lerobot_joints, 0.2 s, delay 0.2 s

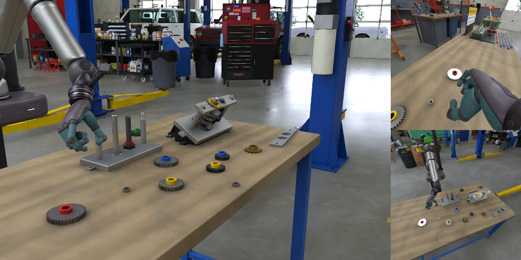R joints -10 41 -10 95 110 -30 -24, 668 -79 961, 52 6 -85, 14 -99 1, 22, tips 17 21 106, 17 73 108, 6 44 74, -10 40 66, -22 39 60. Torso joints 700. Base. Camera 1371 -670 1256, -54 80 -27, 83 56 0
{"j1.pos": -9.7, "j2.pos": 41.0, "j3.pos": -10.2, "j4.pos": 95.4, "j5.pos": 109.6, "j6.pos": -30.4, "j7.pos": -24.4, "grip.pos": 23, "thumb_x.pos": 17.1, "thumb_y.pos": 21.0, "thumb_z.pos": 106.3, "index_x.pos": 16.8, "index_y.pos": 72.8, "index_z.pos": 107.5, "middle_x.pos": 6.2, "middle_y.pos": 43.6, "middle_z.pos": 74.0, "ring_x.pos": -10.2, "ring_y.pos": 40.4, "ring_z.pos": 66.2, "little_x.pos": -21.7, "little_y.pos": 39.3, "little_z.pos": 59.7, "t1.pos": 700.3, "forward.pos": 0.0, "left.pos": 0.0, "turn_left.pos": 0.0}

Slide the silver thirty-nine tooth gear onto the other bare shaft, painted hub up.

{"j1.pos": 4.4, "j2.pos": 49.9, "j3.pos": -9.2, "j4.pos": 85.4, "j5.pos": 105.7, "j6.pos": -17.1, "j7.pos": -35.4, "grip.pos": 23, "thumb_x.pos": 17.0, "thumb_y.pos": 20.8, "thumb_z.pos": 106.3, "index_x.pos": 16.8, "index_y.pos": 72.5, "index_z.pos": 107.5, "middle_x.pos": 6.3, "middle_y.pos": 43.2, "middle_z.pos": 73.8, "ring_x.pos": -10.2, "ring_y.pos": 40.5, "ring_z.pos": 66.3, "little_x.pos": -21.5, "little_y.pos": 39.3, "little_z.pos": 59.7, "t1.pos": 700.3, "forward.pos": 0.2, "left.pos": 0.0, "turn_left.pos": 0.0}
